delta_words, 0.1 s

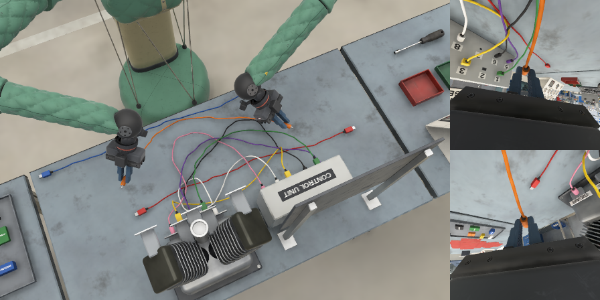R -314 1334 399, -17 82 -55, 96 0 -29, 13. L 217 1389 617, 65 69 -32, 44 -1 90, 13. Base. Camera 2401, 1 94 35, 100 -1 0

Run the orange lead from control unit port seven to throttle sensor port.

R right 51 up 27 near 15 ccw 10 close 13 L right 11 down 3 near 41 cw 10 close 13 B500500500
